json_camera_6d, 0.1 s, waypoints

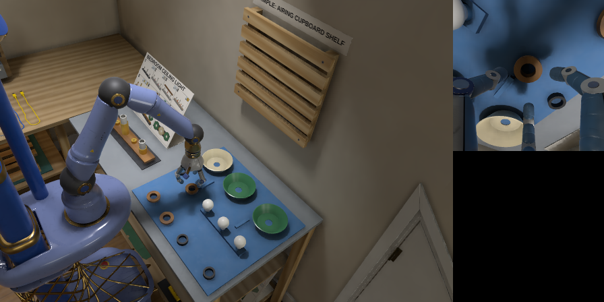R -142 116 1460, -9 71 70, -74 -52 43, 67, tips 0 -41 147, 36 21 147, -36 21 146. Base. Camera 1200, 8 -71 -70
{"arm": {"position": [-0.142, 0.116, 1.460], "rotation": [-0.671, 0.476, -0.568, -0.736, -0.522, 0.432], "gripper": 0.067, "thumb": [0.000, -0.041, 0.147], "index": [0.036, 0.021, 0.147], "middle": [-0.036, 0.021, 0.146]}, "base": [0.000, 0.000, 0.000]}

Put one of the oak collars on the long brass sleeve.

{"arm": {"position": [-0.142, 0.120, 1.462], "rotation": [-0.672, 0.479, -0.565, -0.736, -0.518, 0.436], "gripper": 0.067, "thumb": [0.000, -0.042, 0.147], "index": [0.035, 0.021, 0.146], "middle": [-0.035, 0.020, 0.146]}, "base": [0.000, -0.001, 0.000]}
